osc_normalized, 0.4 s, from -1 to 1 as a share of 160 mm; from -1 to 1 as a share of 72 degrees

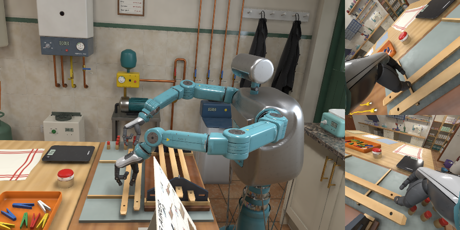R 692 -7 928, 0 50 -86, 100 1 0, 14, tips 15 27 124, 16 67 126, 6 44 74. L 690 359 929, 0 0 -100, -100 0 0, 14, tips 15 -26 124, 15 -67 126, 6 -43 74. Base. Camera 626 1317 1516, -10 -95 -31, -99 8 6

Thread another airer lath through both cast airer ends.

[0.007, -0.021, -0.112, 0.000, 0.000, -0.007, 0.70, 0.000, 0.000, 0.000, 0.000, 0.000, 0.000, 0.000, 0.000, 0.000, -0.006, 0.004, -0.110, 0.000, 0.000, 0.000, 0.71, 0.000, 0.000, 0.000, 0.000, 0.000, 0.000, 0.000, 0.000, 0.000, 0.000, 0.000, 0.000]
